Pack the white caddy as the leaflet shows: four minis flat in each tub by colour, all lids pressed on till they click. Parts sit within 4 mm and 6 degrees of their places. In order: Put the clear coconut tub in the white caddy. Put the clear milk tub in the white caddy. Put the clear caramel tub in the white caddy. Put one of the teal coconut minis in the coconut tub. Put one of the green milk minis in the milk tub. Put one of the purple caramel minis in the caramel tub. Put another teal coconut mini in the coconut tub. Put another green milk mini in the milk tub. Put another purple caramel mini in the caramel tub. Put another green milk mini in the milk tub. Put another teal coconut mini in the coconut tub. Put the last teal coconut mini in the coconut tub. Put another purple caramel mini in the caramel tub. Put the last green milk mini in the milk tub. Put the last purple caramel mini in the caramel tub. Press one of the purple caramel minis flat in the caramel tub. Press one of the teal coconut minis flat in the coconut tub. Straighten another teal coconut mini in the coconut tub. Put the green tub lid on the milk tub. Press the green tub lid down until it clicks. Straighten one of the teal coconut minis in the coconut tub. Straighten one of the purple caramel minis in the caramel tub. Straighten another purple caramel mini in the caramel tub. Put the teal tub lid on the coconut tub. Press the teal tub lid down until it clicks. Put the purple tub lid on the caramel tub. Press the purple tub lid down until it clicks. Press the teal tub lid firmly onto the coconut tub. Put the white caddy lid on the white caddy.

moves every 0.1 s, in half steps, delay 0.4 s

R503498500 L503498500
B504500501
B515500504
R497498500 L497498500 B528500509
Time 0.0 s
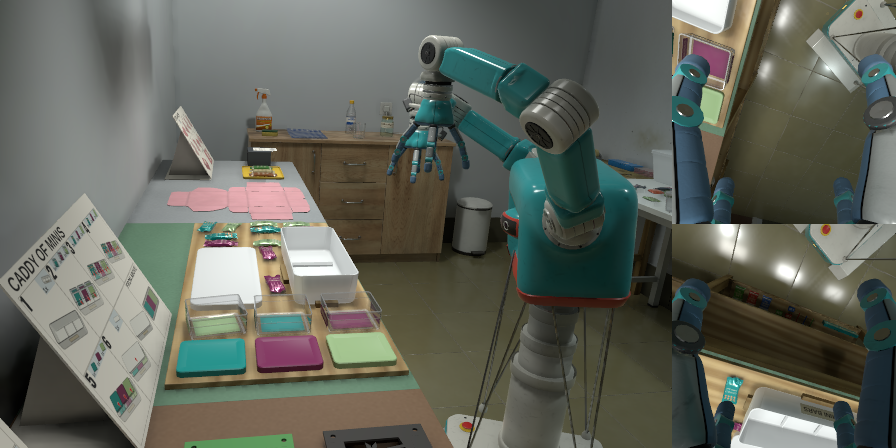C517 R561576630501600500479501402126t500427623i572500623m500572623r428500623e595535692 L553548535499600500522500598126t500573623i573500623m500427623r427500623e593517479

B540501514
B550501517
B556501517
B559502516
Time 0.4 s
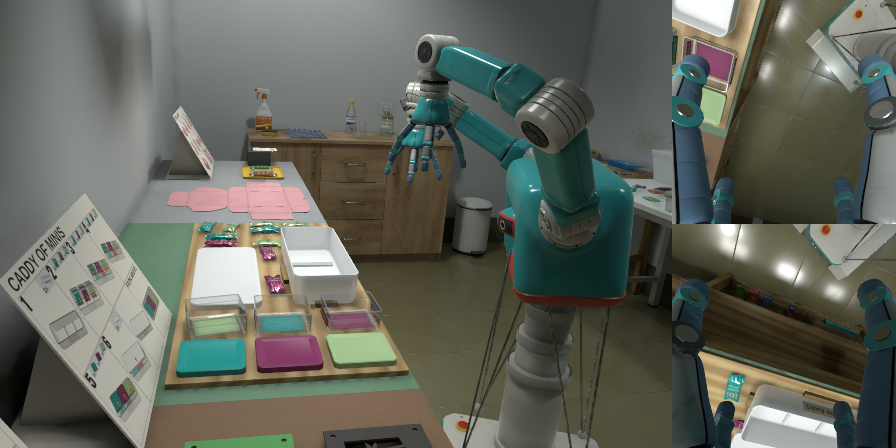C517 R557575630500600500479500402126t500427623i572500623m500572623r428500623e592535693 L550547536499600500522500598126t500573623i573500623m500427623r427500623e590517479

R500498500 B557503515
B551503510
B542503503
B531504498
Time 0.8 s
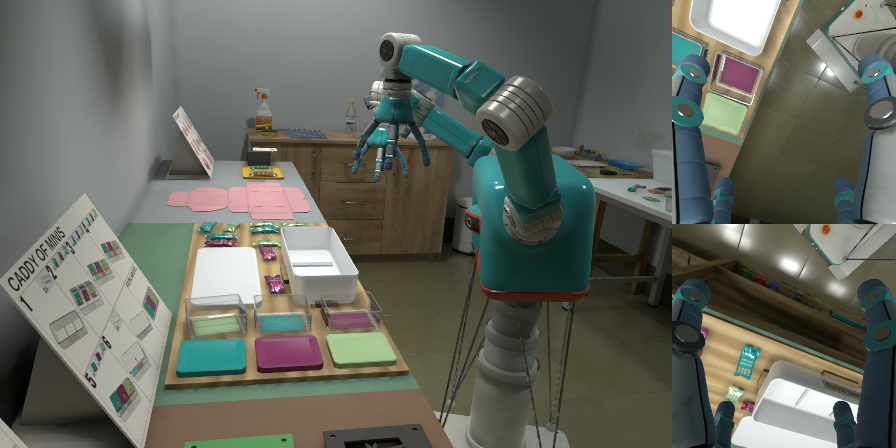C517 R533576630500600500484500401126t500427623i572500623m500572623r428500623e567535694 L530547535499600500516500599126t500573623i573500623m500427623r427500623e575517481

B517504494
hold
hold
hold
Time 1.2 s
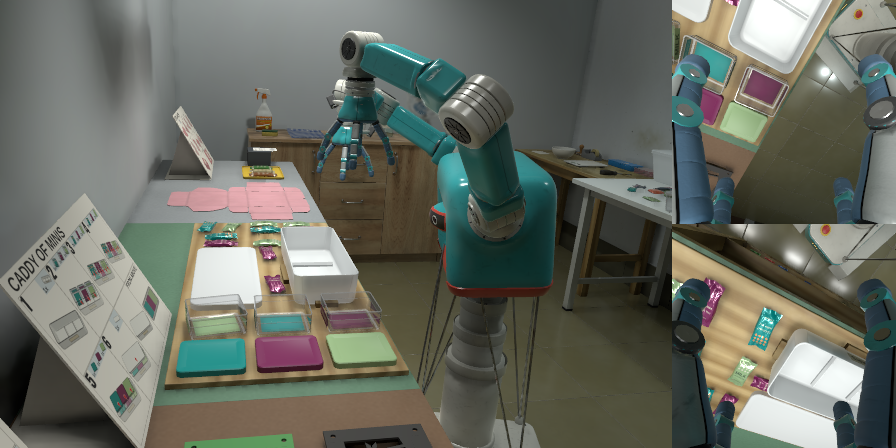C517 R510576628501600500490501400126t500427623i572500623m500572623r428500623e539535694 L513548533500600500511500599126t500573623i573500623m500427623r427500623e561517482

hold
hold
hold
hold
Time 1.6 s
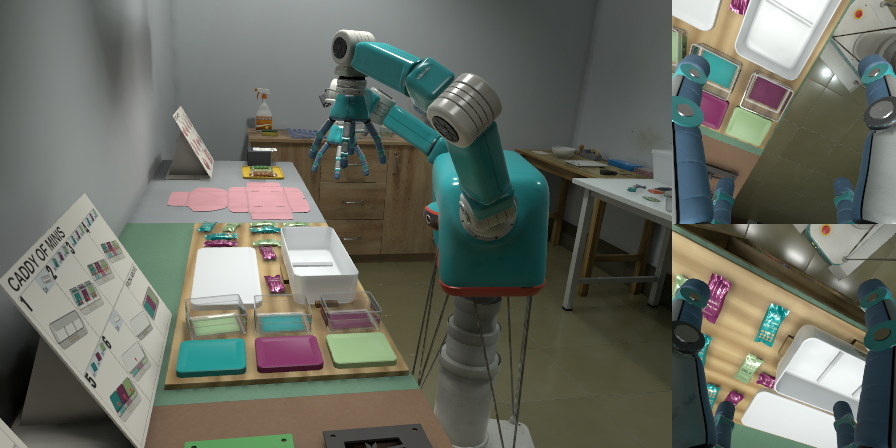C517 R508576630500600500489500401126t500427623i572500623m500572623r428500623e536535695 L510547535499600500512500599126t500573623i573500623m500427623r427500623e555517482

hold
R501498504 L500500497t500499500i499500500m500501500r501500500 B500500500
R511498525 L494510492500502500500t500491500i491500500m500509500r509500500
R520498554 L484524482500506500500t500488500i488500500m500512500r512500500
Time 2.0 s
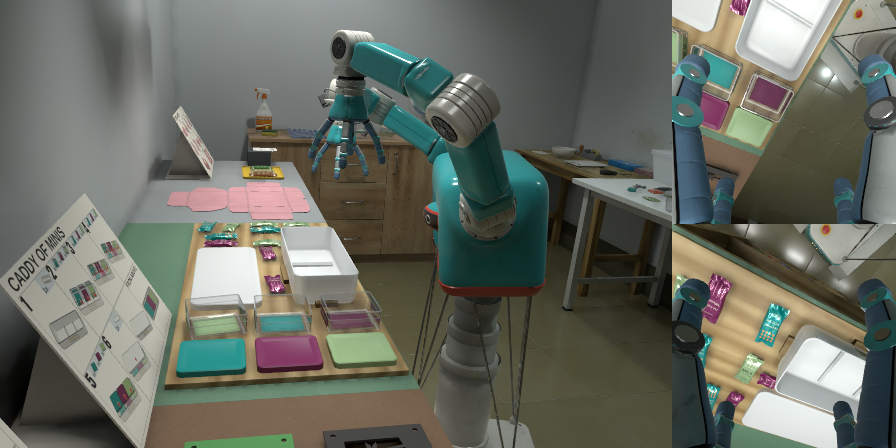C517 R508576630501600500488501401126t500427623i572500623m500572623r428500623e536535695 L510547535499600500512500599126t500573623i573500623m500427623r427500623e555517483

R530498583 L476538470500510500500t500489500i489500500m500511500r511500500
R535500603 L469548460500514500500t500492500i489500500m500511500r511500500
R538500612e568510596 L463556455500518500500t500494500i489500500m500511500r511500500
R541500615e579510593 L460560452500522500500t500495500i489500500m500511500r511500500
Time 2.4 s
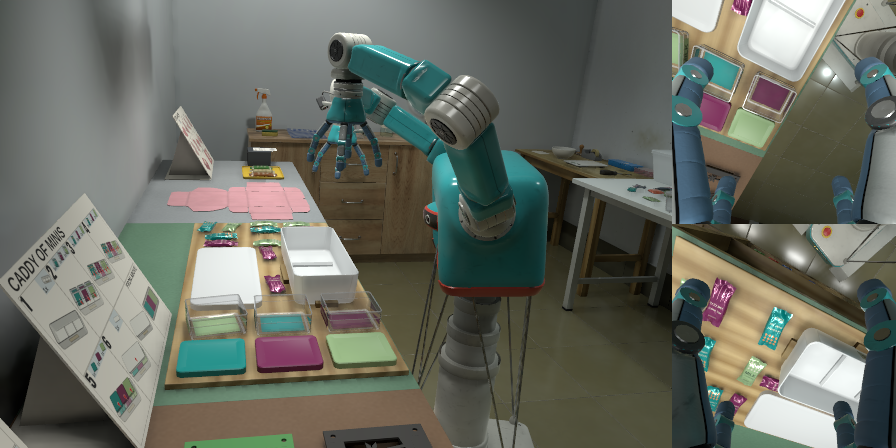C517 R509576634501600501488501401126t500427623i572500623m500572623r428500623e537536698 L508550533500600500514500599122t500568624i568500624m500432624r432500624e554518482

R542500616e585516585 L460562449500524500500t500495500i489500500m500511500r511500500
R540500616e592520578 L460564449501526501500t500494500i489500500m500511500r511500500
R540498616e599518568 L460564452500524503500t500492500i489500500m500511500r511500500
R540498616 L460564452499524501500t500492500i489500500m500511500r511500500
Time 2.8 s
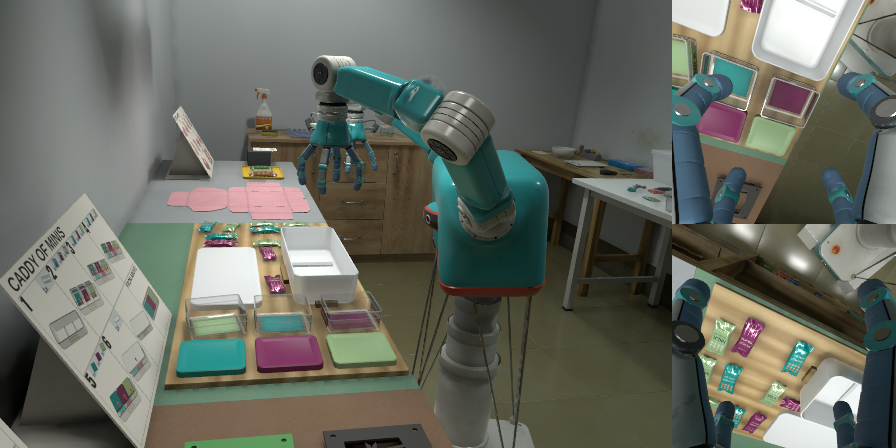C517 R517576656500600500488500401126t500427623i572500623m500572623r428500623e548538717 L500561525500600500526500597097t500557624i554500624m500446624r446500624e553524478

R540500616 L463566455500522500500t500491500i495500500m500505500r505500500
R538502615 L467570459500520500500t500492500i495500500m500505500r505500500
R540502613501500501500 L475568466500516500500t500493500i498500500m500502500r502500500e490516496
R538504606 L480566472499512501500t500494499i486500497m500514497r514500497e490512499
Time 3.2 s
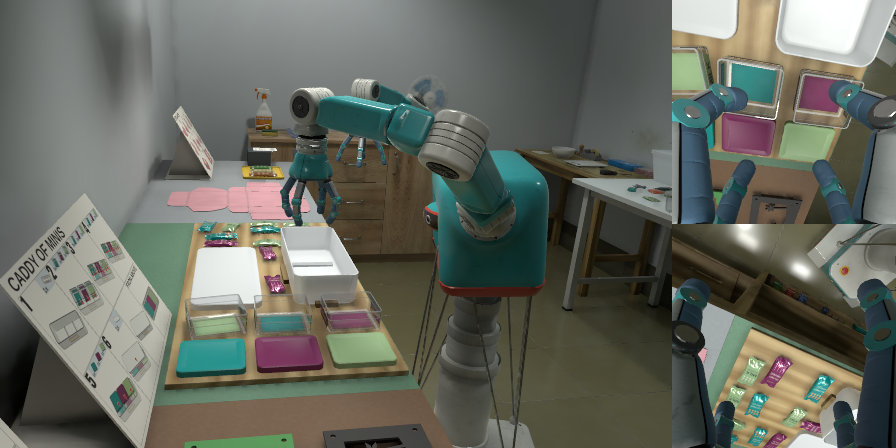C517 R526577682500600500488500401126t500427623i572500623m500572623r428500623e569542734 L491576514500600500543500590077t500549624i542500624m500458624r458500624e551530474

R530512583 L484560479t500497500i499500500m500501500r501500500
R520516557 L487558484500502500500t500494498i493500498m500507498r507500498
R510508527 L492556489t500498500i505500501m500495501r495500501
L494554492
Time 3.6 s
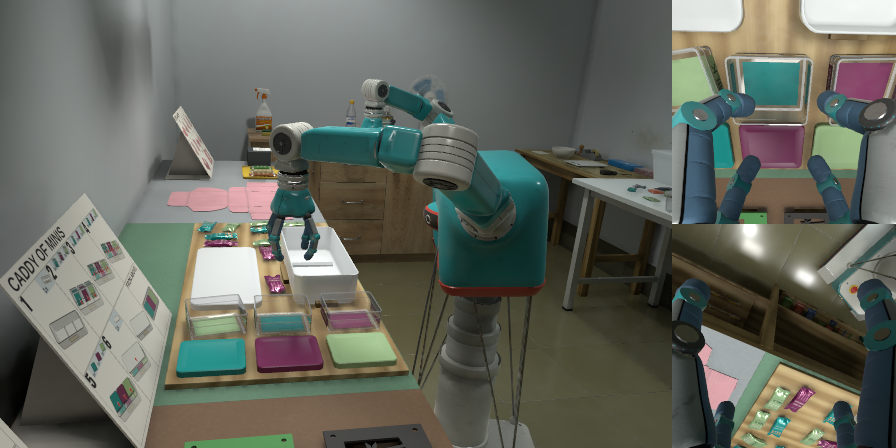C517 R535578707500600500489500401126t500427623i572500623m500572623r428500623e593546742 L483591506501600500556500583063t500540624i537500624m500463624r463500624e548535472

L499546496
R500498500 L501534499
L501516499
hold
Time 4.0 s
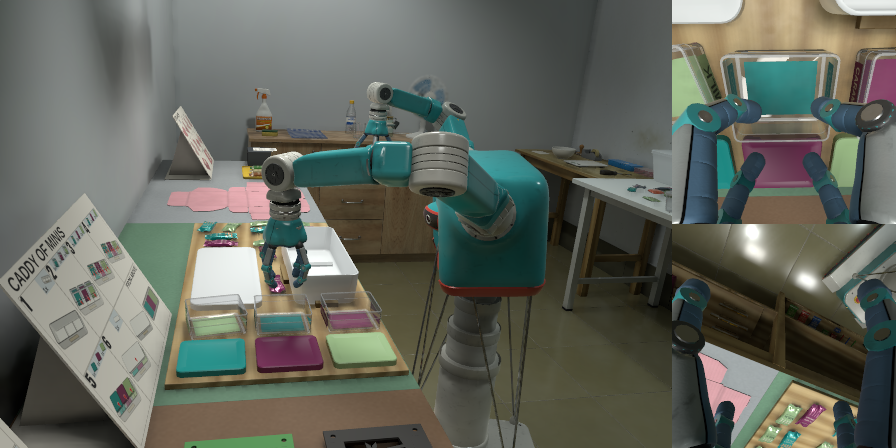C517 R538580718500600500489500401126t500427623i572500623m500572623r428500623e604547743 L481605503501600500557500582053t500535623i532500623m500468623r468500623e545538472

hold
L501498501
hold
hold
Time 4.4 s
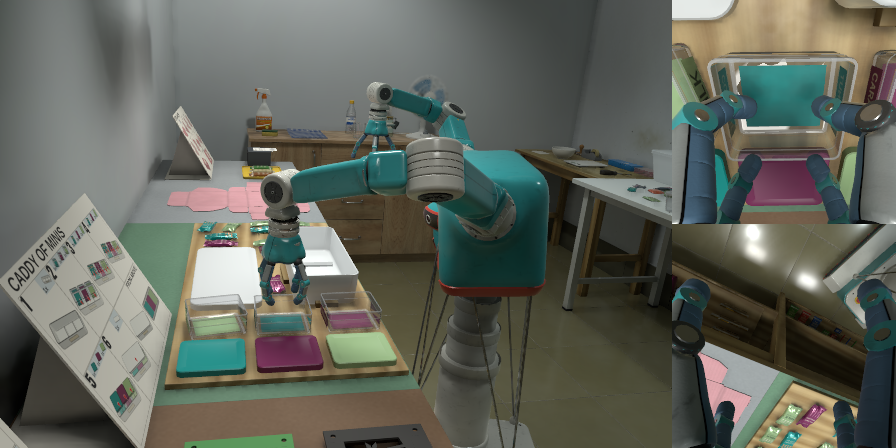C517 R538580718500600500489500401126t500427623i572500623m500572623r428500623e604547743 L480612502501600500557500582057t500536623i535500623m500465623r465500623e544541472

R501496499 L503494500
R501494499
hold
hold
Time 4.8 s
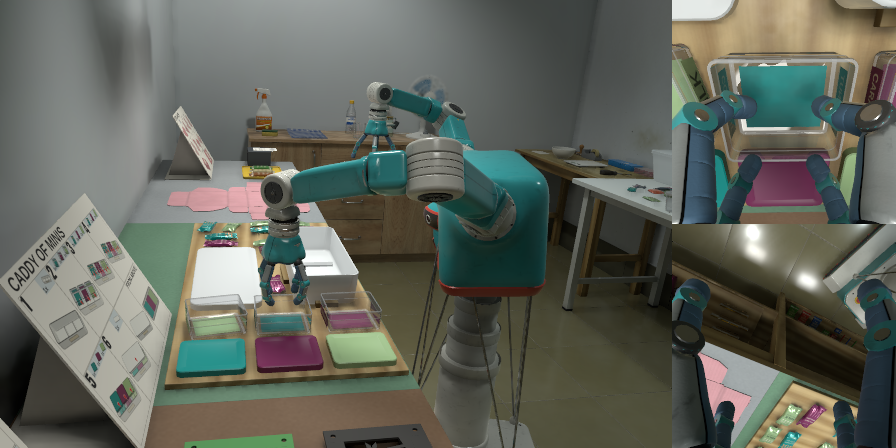C517 R538580718500600500488500401126t500427623i572500623m500572623r428500623e604547743 L480612502501600500557500582057t500536623i535500623m500465623r465500623e544541472

hold
R503498500 L499522504
L497548508500498503500
L497558506
L500550503
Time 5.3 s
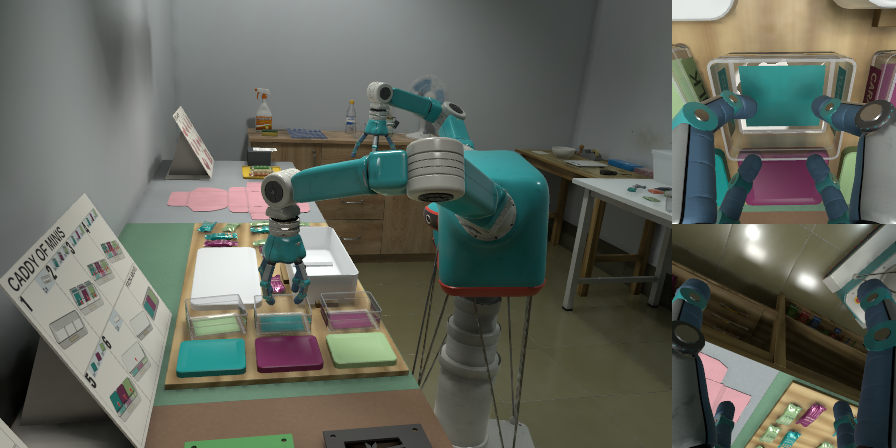C517 R538580718500600500489500401126t500427623i572500623m500572623r428500623e604547743 L480611502501600500557500582057t500536623i535500623m500465623r465500623e544541472

L503528500
hold
L500498500
hold
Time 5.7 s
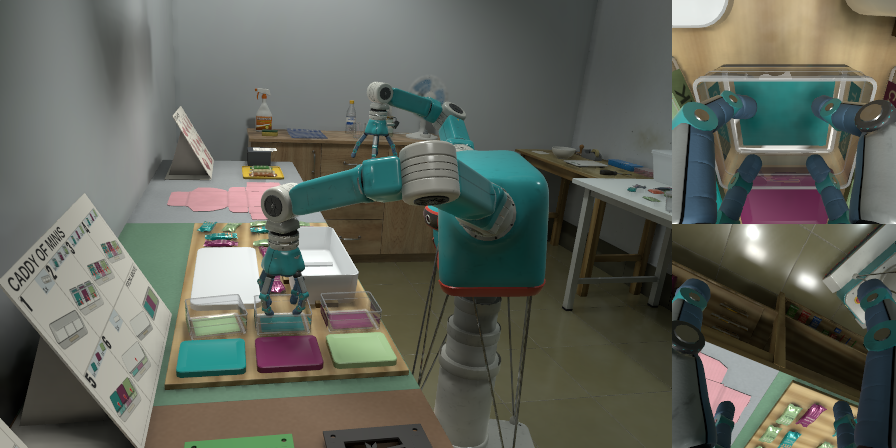C517 R538580718500600500489500401126t500427623i572500623m500572623r428500623e604547743 L480620504500600500557500582057t500536623i535500623m500465623r465500623e541543473

Lt500504500i505500500m500495500r495500500
Lt500512500i513500500m500487500r487500500
L501494499t500520500i521500500m500479500r479500500
Lt500517500
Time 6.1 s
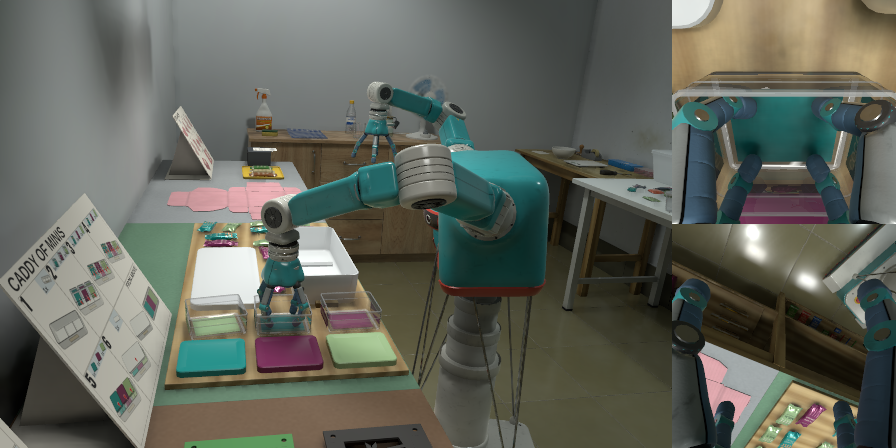C517 R538580718500600500489500401126t500427623i572500623m500572623r428500623e604547743 L480624504499600500556500583057t500536623i535500623m500465623r465500623e540544473

L501494501t500512500i517500499m500484499r486500499
L501494501t500513499i518500498m500482498r485500498
Lt500515498i520500497m500480497r483500497
L501494499t500516498i522500496m500477496r481500497
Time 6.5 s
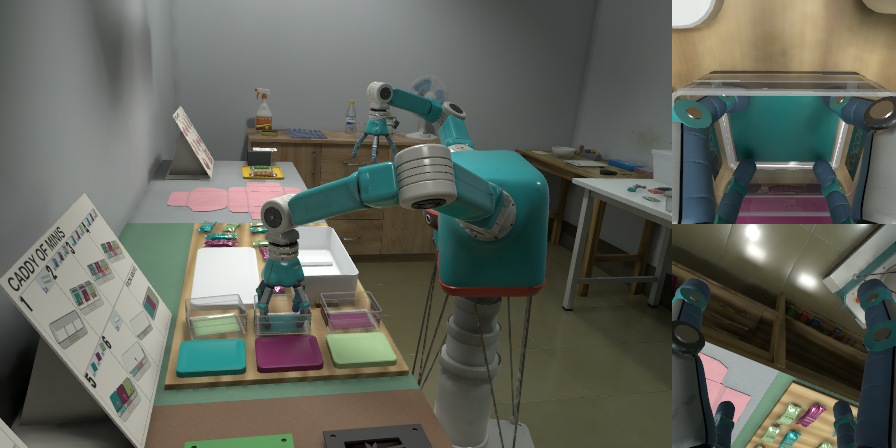C517 R538580718500600500488500401126t500427623i572500623m500572623r428500623e604547743 L480624504499600500556500583076t500546624i543500624m500457624r455500624e540544473

Lt500518497i524500495m500475495r479500496
L500494500t500520496i526500494m500473494r476500495
L500490500t500521495i528500493m500471493r475500494
L501466501t500523495i531500492m500468492r473500493
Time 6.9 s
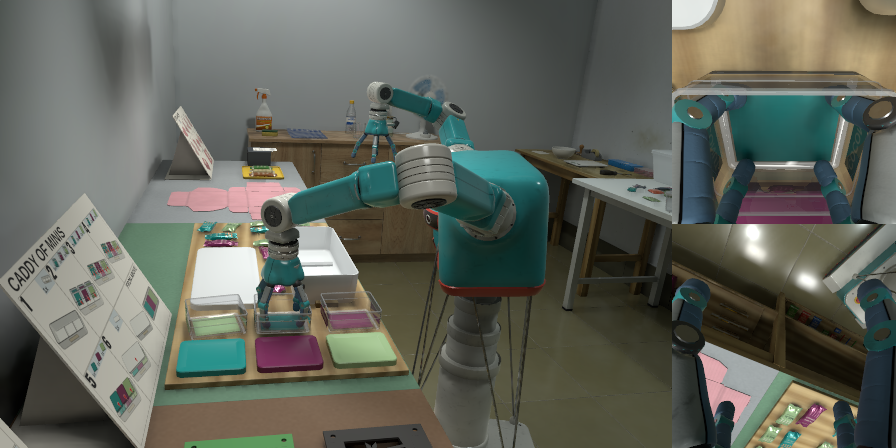C517 R538580718500600500488500401126t500427623i572500623m500572623r428500623e604547743 L480623504499600500556500583078t500548624i545500625m500456625r455500625e540544473

L501440501t500525494i533500491m500466491r471500492
L504422504t500527494i535500490m500464490r469500492
L508416514t500529493i536500489m500463489r467500491e514476503
L518428544t500532492i538500487m500461487r465500490e507472510
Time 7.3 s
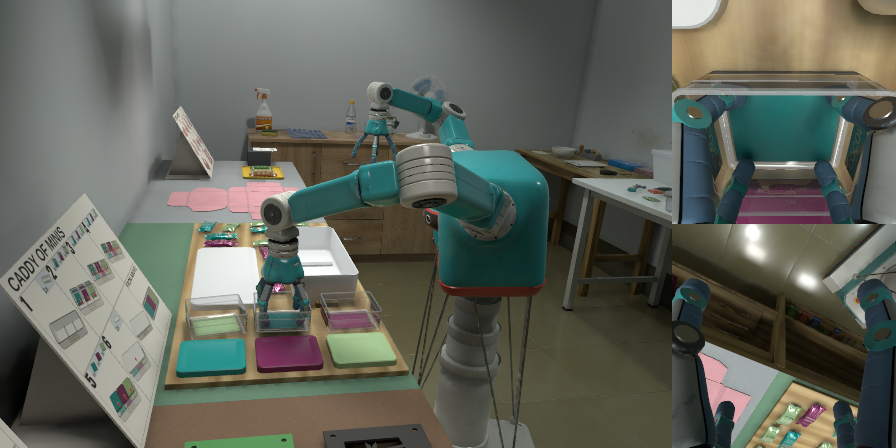C517 R538580718500600500489500401126t500427623i572500623m500572623r428500623e604547743 L480622504500600500556500583078t500548624i545500625m500456625r454500625e541544473

L531446574t500533491i540500486m500459485r464500488e500474514
L542470599501502499500t500533490i542500484m500457484r462500487e490476521
L548488616t500534489r460500486e477476531
L550498620m500456484r459500485e470472541
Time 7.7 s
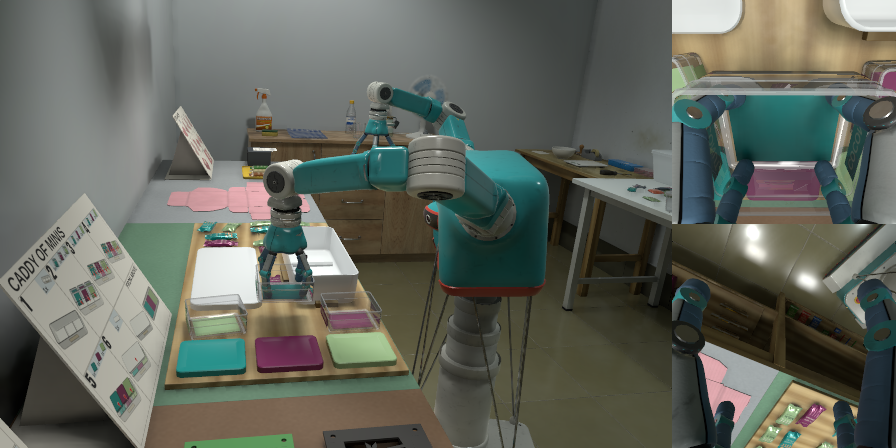C517 R538580718500600500489500401126t500427623i572500623m500572623r428500623e604547743 L481605506499600500556500583080t500548624i546500625m500455625r453500625e544540472

L550502615i543500484r457500484e466470548
L540506591500502500500
L528508565
L516506533m500456483
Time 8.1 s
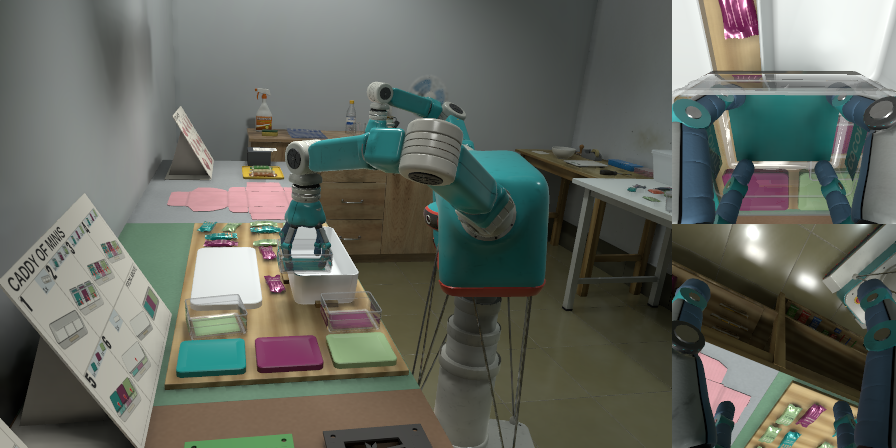C517 R538580718500600500489500401126t500427623i572500623m500572623r428500623e604547743 L491600529500600500557500582080t500548624i546500625m500455625r453500625e542534477

L506498508i544500483r457500483
hold
Lm500455483
L500498500i545500483
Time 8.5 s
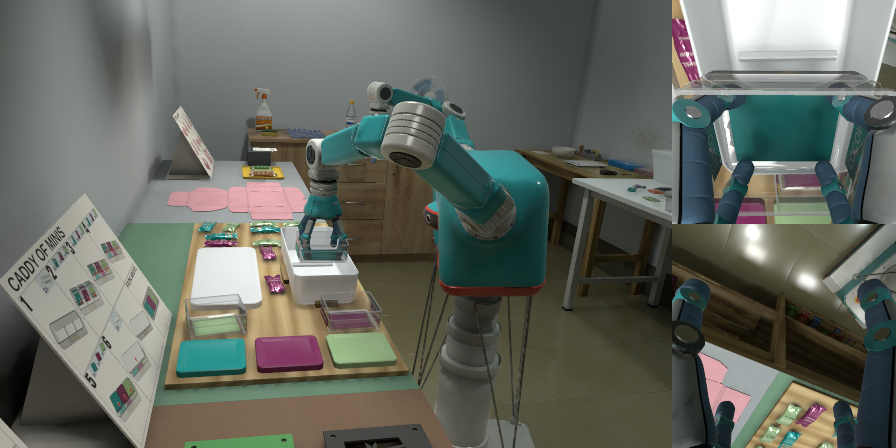C517 R538580718500600500489500401126t500427623i572500623m500572623r428500623e604547743 L499602546500600499558501582080t500548624i546500625m500454625r453500625e536529486

hold
hold
hold
Li545500483
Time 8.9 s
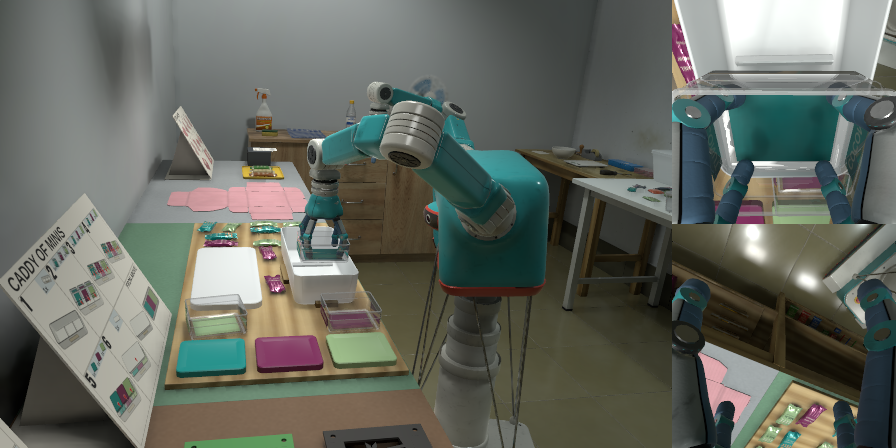C517 R538580718500600500489500401126t500427623i572500623m500572623r428500623e604547743 L499602546500600500558500582080t500548624i546500625m500454625r453500625e535529487

hold
hold
Li545500482
Lr456500483
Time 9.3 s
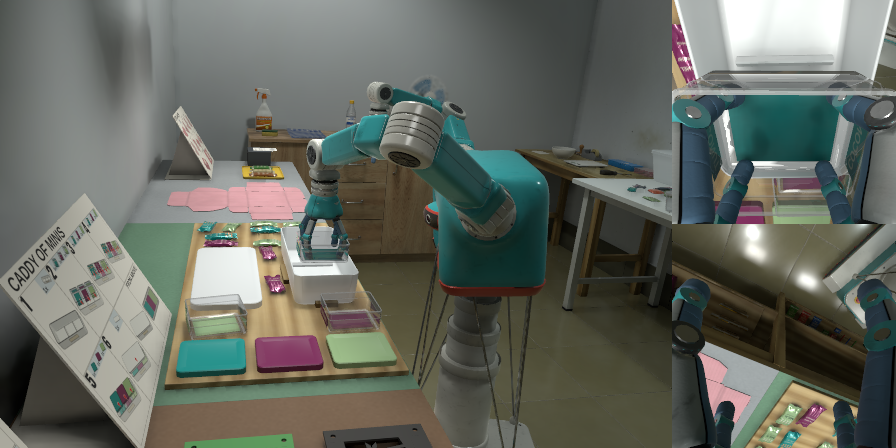C517 R538580718500600500489500401126t500427623i572500623m500572623r428500623e604547743 L499602546500600500558500582081t500548624i546500625m500454626r453500625e535529487

hold
hold
L506510486m500455482
L508526472500498500500
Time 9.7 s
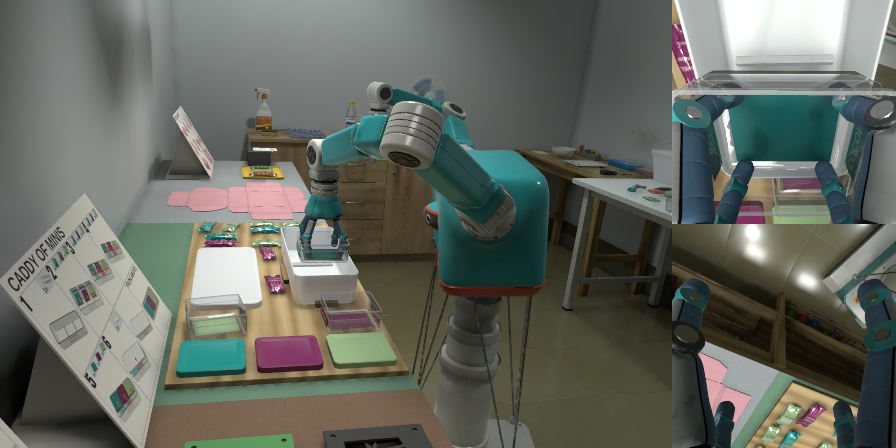C517 R538580718500600500489500401126t500427623i572500623m500572623r428500623e604547743 L499602546500600500558500582081t500548624i547500626m500454626r453500625e535529487

L506546477m500454482
L504560493i544500482
L503564500e479516510
L501556499e480512511
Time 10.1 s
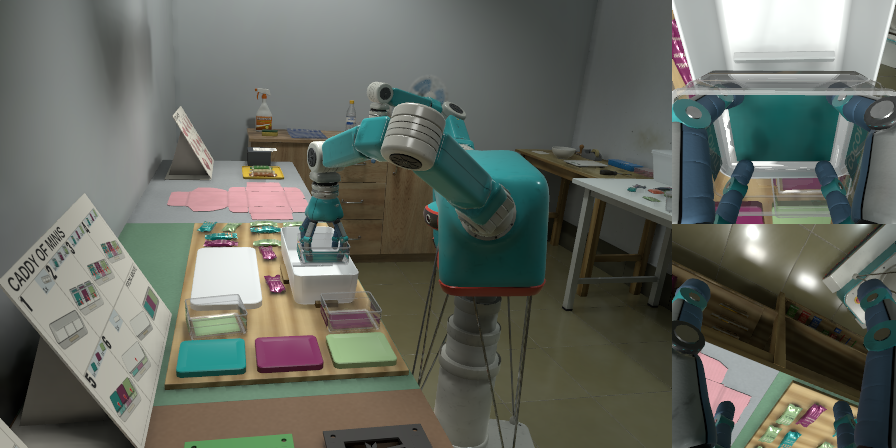C517 R538580718500600500489500401126t500427623i572500623m500572623r428500623e604547743 L499604544500600500558500582081t500548624i547500626m500454625r453500625e536530486

L503542500
L503526500
L501512499
hold
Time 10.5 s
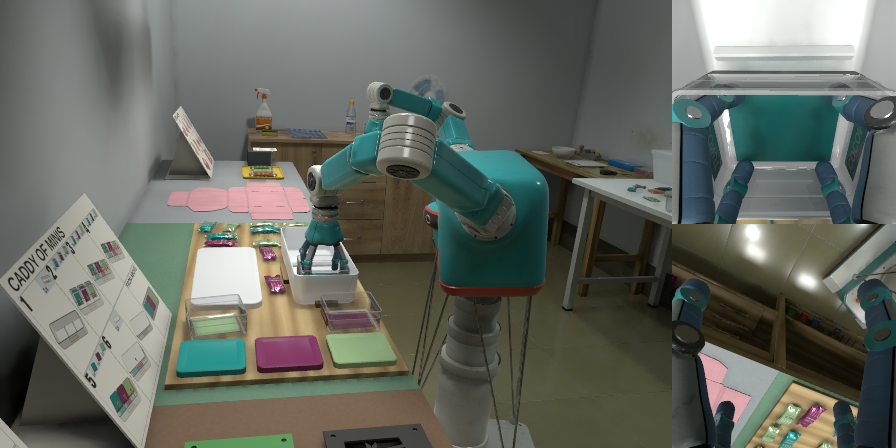C517 R538580718500600500489500401126t500427623i572500623m500572623r428500623e604547743 L499618542500600500557500582081t500548624i547500625m500454626r453500625e533534485

hold
L501496501i545500482
hold
hold
